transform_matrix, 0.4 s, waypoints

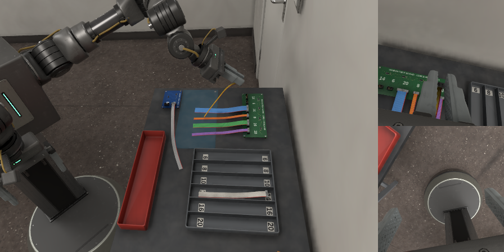R 457 16 225, 0 0 -100, 0 -100 0, 110. L 571 610 215, 61 51 -61, 64 -77 0, 11. Camera 992 66 774, -53 41 -74, 69 71 -10
right matrix: 1.000 0.001 0.000 0.457 0.001 -1.000 -0.002 0.016 0.000 0.002 -1.000 0.225; gripper: 0.110
left matrix: 0.469 0.642 0.607 0.571 0.395 -0.767 0.506 0.610 0.790 0.003 -0.613 0.215; gripper: 0.011

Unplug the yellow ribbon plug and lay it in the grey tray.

right matrix: 1.000 0.001 0.000 0.456 0.001 -1.000 -0.001 0.016 0.000 0.001 -1.000 0.226
left matrix: 0.475 0.643 0.601 0.653 0.394 -0.766 0.508 0.492 0.787 -0.005 -0.617 0.210; gripper: 0.000
